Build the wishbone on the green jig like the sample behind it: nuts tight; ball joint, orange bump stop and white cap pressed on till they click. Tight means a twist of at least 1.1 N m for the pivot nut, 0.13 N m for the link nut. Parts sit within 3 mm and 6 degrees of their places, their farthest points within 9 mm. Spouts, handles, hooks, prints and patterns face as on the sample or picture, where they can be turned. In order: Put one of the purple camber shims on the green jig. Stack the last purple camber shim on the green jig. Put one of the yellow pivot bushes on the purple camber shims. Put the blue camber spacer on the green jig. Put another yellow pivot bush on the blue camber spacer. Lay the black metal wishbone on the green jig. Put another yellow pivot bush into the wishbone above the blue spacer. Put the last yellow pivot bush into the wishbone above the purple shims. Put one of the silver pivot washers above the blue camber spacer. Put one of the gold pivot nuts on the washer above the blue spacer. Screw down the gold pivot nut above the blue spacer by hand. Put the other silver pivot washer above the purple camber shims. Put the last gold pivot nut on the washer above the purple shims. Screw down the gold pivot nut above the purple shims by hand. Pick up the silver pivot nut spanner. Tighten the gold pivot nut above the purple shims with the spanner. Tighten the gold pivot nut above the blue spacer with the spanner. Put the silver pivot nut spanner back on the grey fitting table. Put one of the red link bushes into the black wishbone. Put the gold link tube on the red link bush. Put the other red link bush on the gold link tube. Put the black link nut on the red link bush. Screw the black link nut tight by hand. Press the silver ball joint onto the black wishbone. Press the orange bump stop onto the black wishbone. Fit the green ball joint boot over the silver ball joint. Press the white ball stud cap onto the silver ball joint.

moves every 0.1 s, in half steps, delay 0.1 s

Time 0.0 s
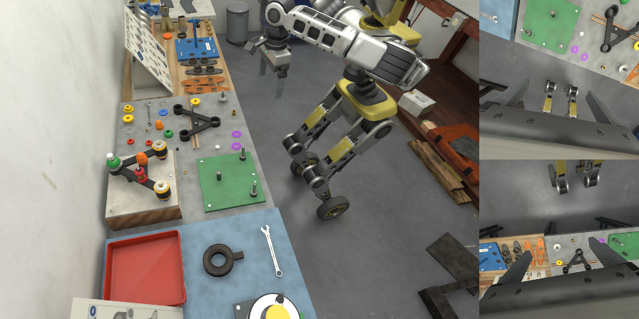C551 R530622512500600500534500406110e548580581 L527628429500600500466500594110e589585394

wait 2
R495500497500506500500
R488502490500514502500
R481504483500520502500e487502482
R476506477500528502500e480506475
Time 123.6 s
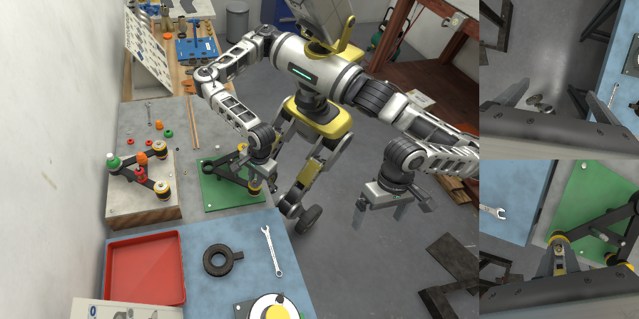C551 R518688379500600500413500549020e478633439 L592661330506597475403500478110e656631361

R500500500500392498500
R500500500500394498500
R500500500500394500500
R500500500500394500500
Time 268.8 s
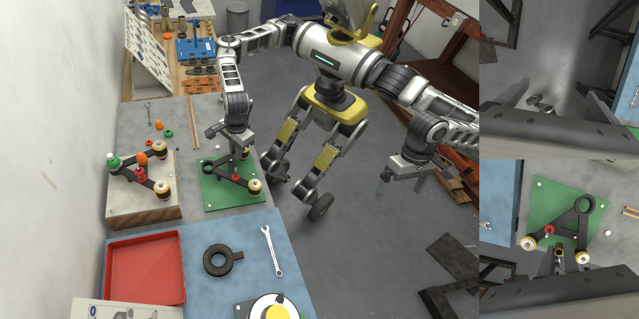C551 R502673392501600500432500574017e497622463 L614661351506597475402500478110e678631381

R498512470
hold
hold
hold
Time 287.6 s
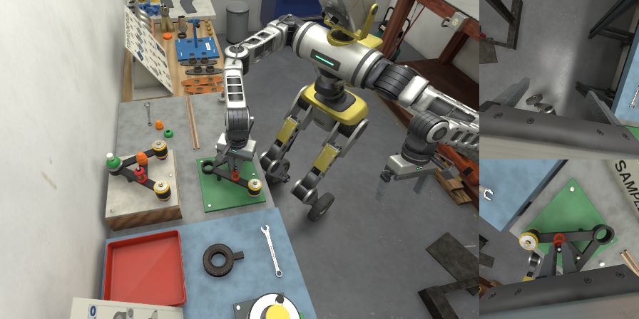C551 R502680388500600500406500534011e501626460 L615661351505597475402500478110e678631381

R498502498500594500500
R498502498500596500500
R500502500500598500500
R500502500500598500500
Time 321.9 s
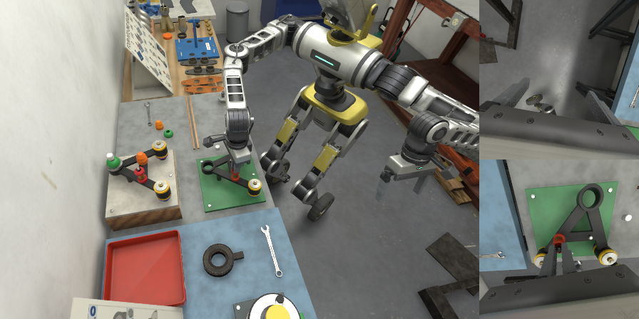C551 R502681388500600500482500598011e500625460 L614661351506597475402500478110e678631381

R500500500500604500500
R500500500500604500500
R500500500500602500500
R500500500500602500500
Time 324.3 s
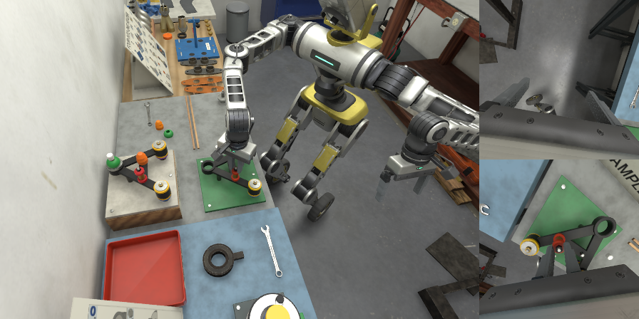C551 R502681388500600500404500529019e500625460 L614661351506597475402500478110e678631381

R500500500500394500500
R502500500500400500500
R500500500500438500500
hold
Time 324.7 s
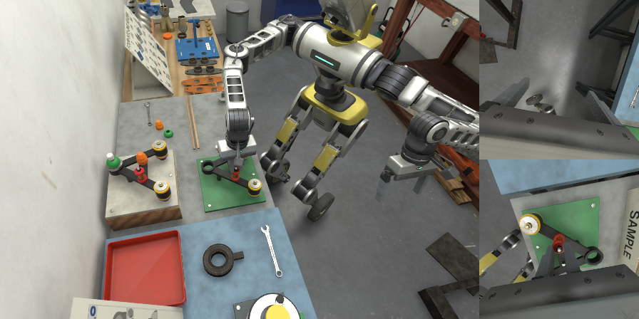C551 R502681388500600500407500464019e500625460 L614661351506597475402500478110e678631381

hold
R500500500500500500481
hold
hold
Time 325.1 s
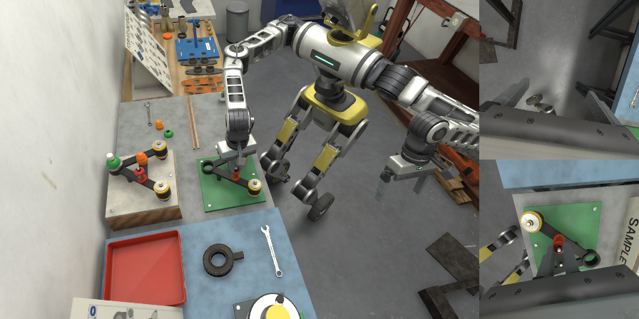C551 R502681388500600500407500463012e500625460 L614661351506597475402500478110e678631381

hold
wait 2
R500500500500534500500
R500500500500568500500
R500500500500580500500
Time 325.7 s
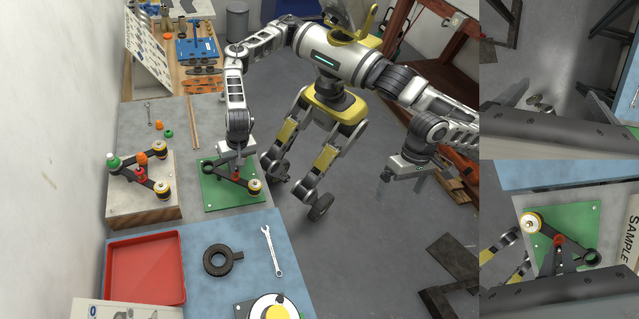C551 R502681388500600500402500480012e500625460 L614661351506597475402500478110e678631381

R500500500500574500500
R500500500500546500500
R500500500500516500500
hold
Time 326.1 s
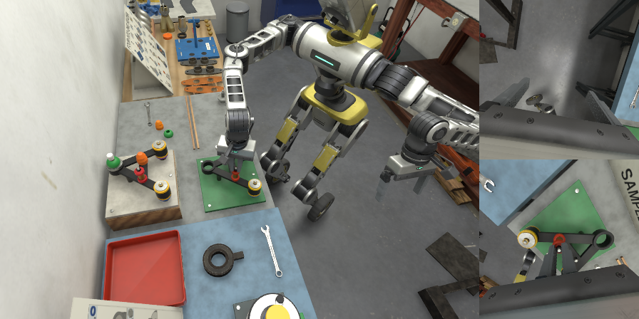C551 R502681388500600500403500523012e500625460 L614661351506597475402500478110e678631381

hold
R500500500500534500500
R500500500500568500500
R500500500500580500500
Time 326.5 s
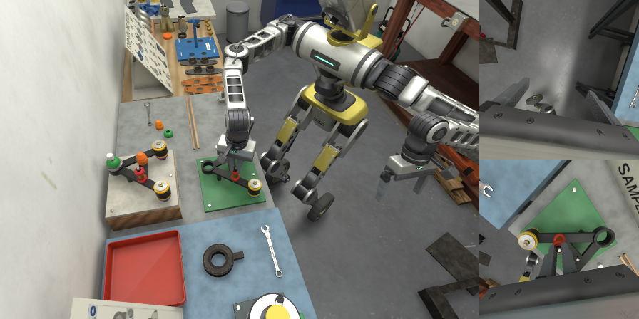C551 R502681388500600500408500540012e500625460 L614661351506597475402500478110e678631381

R500500500500574500500
R500500500502546500500
R500500500502516500500
R500500500500502500500
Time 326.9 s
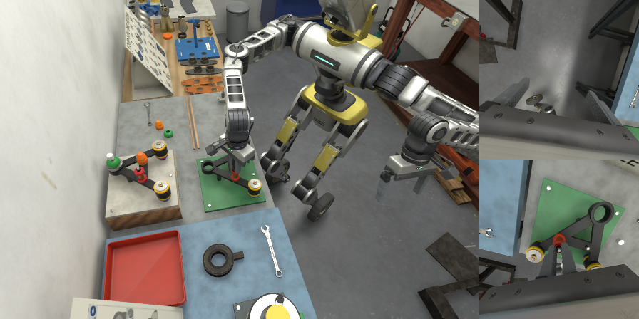C551 R502681388500600500433500574012e501625460 L614661351506597475402500478110e678631381

hold
hold
R500500500500534500500
R500500500500568500500
R500500500500580500500
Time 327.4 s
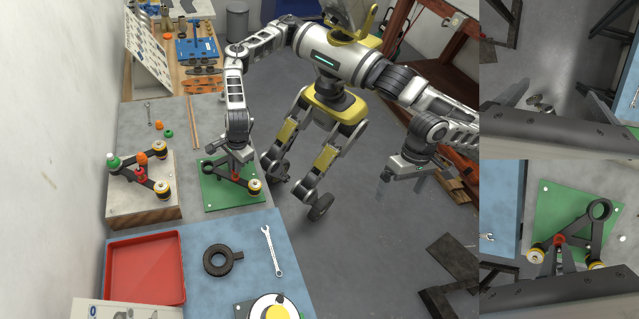C551 R502681388500600500447500585012e501625460 L614661351506597475402500478110e678631381

R500500500500574500500
R500500500500546500500
R500500500500518500500
hold
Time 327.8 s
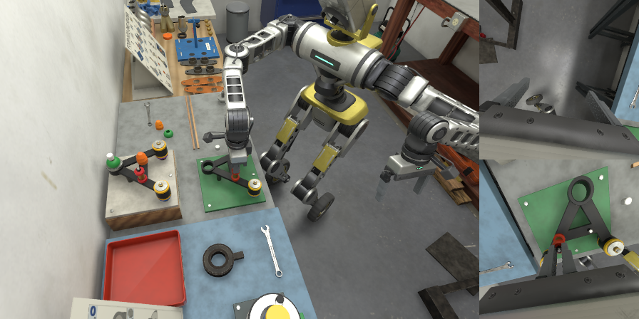C551 R502681388500600500487500599012e500625460 L614661351506597475402500478110e678631381

hold
R500500500500534500500
R500500500500568500500
R500500500500580500500
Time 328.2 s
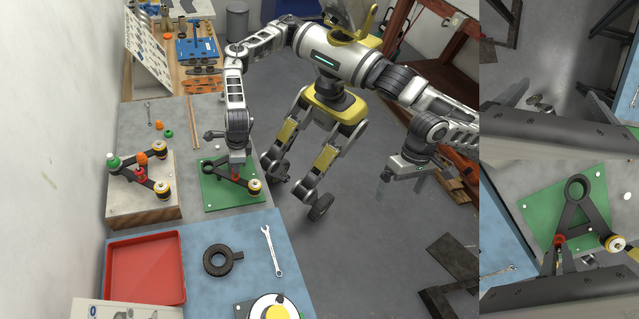C551 R502681388500600500505500600012e500625460 L614661351506597475402500478110e678631381

R500500500500576500500
R500500500500550500500
hold
R500500500500506500500
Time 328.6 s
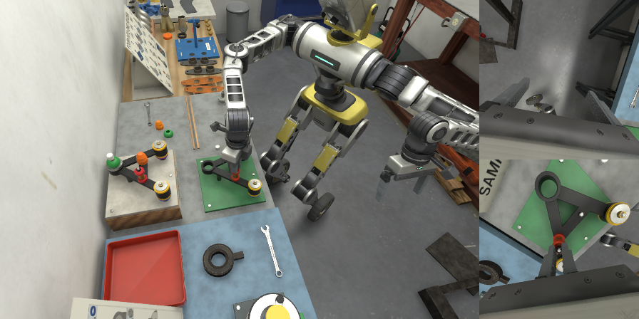C551 R502681388500600500546500589012e500625460 L614661351506597475402500478110e678631381

hold
hold
R500500498500502500516
hold
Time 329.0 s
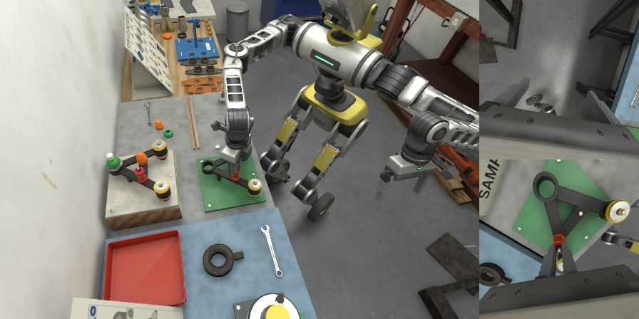C551 R502681388500600500547500588018e500625460 L614661351506597475402500478110e678631381

hold
hold
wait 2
R500482502
R499466508500498500500
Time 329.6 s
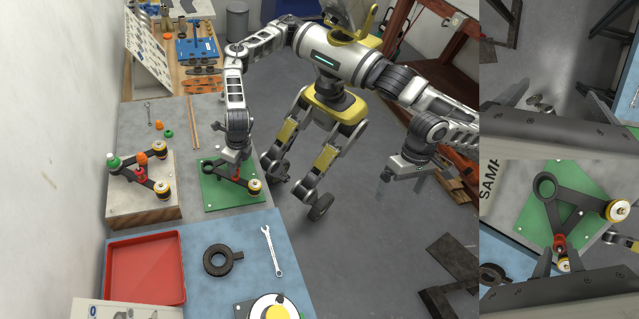C551 R502681388500600500547500588028e500624460 L614661351506597475402500478110e678631381

R494462539500486500500
R489468578502472500500
R487484601500464500500e426500590
R486500607500462500500
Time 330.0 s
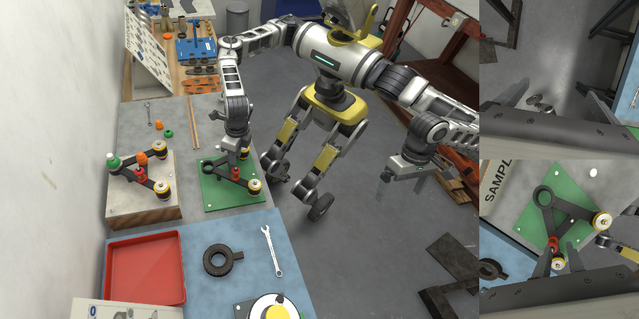C551 R500674399500600500534500594028e489621473 L614661351505597475402500478110e678631381

R486510609502462500500
R486510609502462500500
R486512611502462498500
R486512611502462498500
